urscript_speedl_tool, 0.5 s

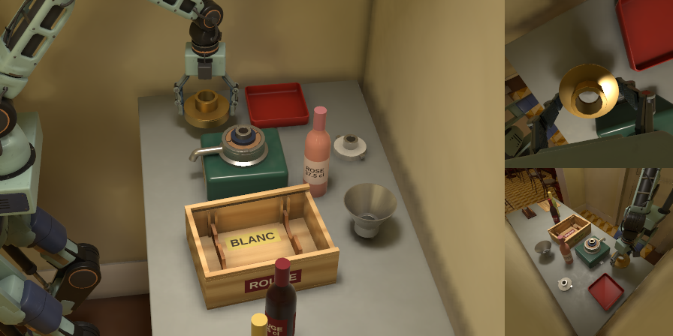R -106 1304 1647, -1 100 0, 100 1 0, 113. Base. Camera 1373, 0 67 74, 100 -1 0

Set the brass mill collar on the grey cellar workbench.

speedl(in_tool([0.006, -0.003, 0.077, 0.00, -0.01, 0.25]), a=5)
rq_move(63)
set_base([0.000, 0.000, 0.000])
